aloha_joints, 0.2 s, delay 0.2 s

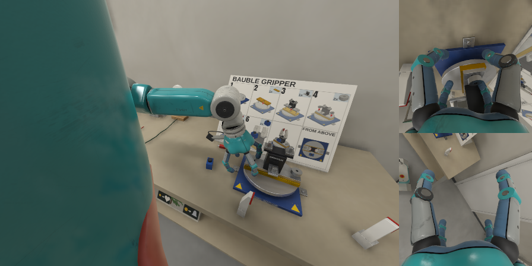R joints 1 63 43 135 -78 90 -101, 329 -370 432, 57 50 -66, 73 -67 13, 126, tips 0 -73 123, 72 0 123, 0 72 123, -72 0 123. L joints 13 47 -34 114 -139 72 121, 401 268 59, 32 -20 -93, 26 96 -11, 80, tips 0 47 123, 46 0 123, 0 -46 124, -47 0 123. Torso joints 605. Base. Head 60 33. Camera 121 77 370, 42 72 -54, 86 -51 0
[0.221, 0.821, -0.594, 1.987, -2.432, 1.248, 2.107, 0.63, 0.000, 0.047, 0.123, 0.046, 0.000, 0.123, 0.000, -0.046, 0.124, -0.047, 0.000, 0.123, 0.021, 1.105, 0.744, 2.349, -1.369, 1.575, -1.768, 1.00, 0.000, -0.073, 0.123, 0.072, 0.000, 0.123, 0.000, 0.072, 0.123, -0.072, 0.000, 0.123, 0.605, 0.000, 0.000, 0.000, 1.041, 0.574]

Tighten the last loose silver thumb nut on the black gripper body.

[0.317, 0.815, -0.587, 1.949, -2.322, 1.364, 2.097, 0.39, 0.000, 0.030, 0.123, 0.030, 0.000, 0.123, 0.000, -0.031, 0.124, -0.031, 0.000, 0.123, 0.020, 1.105, 0.746, 2.351, -1.369, 1.575, -1.766, 1.00, 0.000, -0.073, 0.123, 0.072, 0.000, 0.123, 0.000, 0.072, 0.123, -0.072, 0.000, 0.123, 0.605, 0.000, 0.000, 0.000, 1.038, 0.574]
